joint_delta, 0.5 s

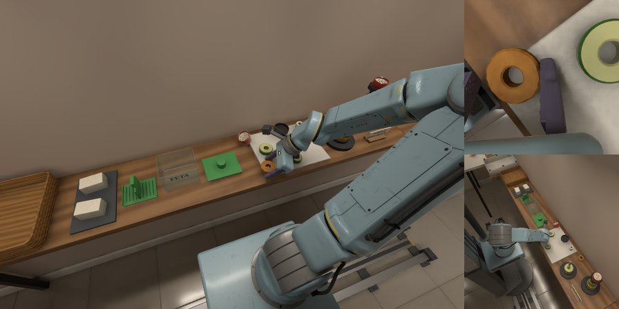R joints 88 35 65 139 2 30 71, 367 -92 32, 25 52 -82, 91 -42 1, 60. Torso joints 472. Base. Camera 12 160 574, 60 -20 -78, -32 -95 0

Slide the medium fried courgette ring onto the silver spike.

R499501497502500497500487
